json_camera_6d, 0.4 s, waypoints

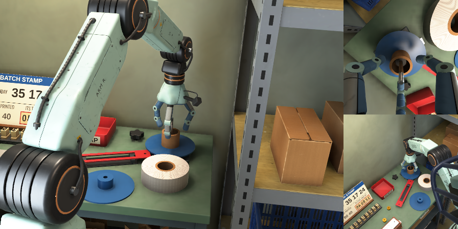R -1 41 1300, -6 91 41, -95 8 -31, 76, tips 0 -46 147, 40 23 146, -39 23 146. Base. Camera 659, 5 -91 -41
{"arm": {"position": [-0.001, 0.041, 1.300], "rotation": [0.318, 0.402, -0.859, -0.946, 0.080, -0.313], "gripper": 0.076, "thumb": [0.000, -0.046, 0.147], "index": [0.040, 0.023, 0.146], "middle": [-0.039, 0.023, 0.146]}, "base": [0.000, 0.000, 0.000]}

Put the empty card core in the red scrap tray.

{"arm": {"position": [-0.002, 0.057, 1.307], "rotation": [0.318, 0.404, -0.858, -0.946, 0.082, -0.312], "gripper": 0.076, "thumb": [0.000, -0.046, 0.147], "index": [0.040, 0.023, 0.146], "middle": [-0.040, 0.023, 0.146]}, "base": [0.000, 0.000, 0.000]}
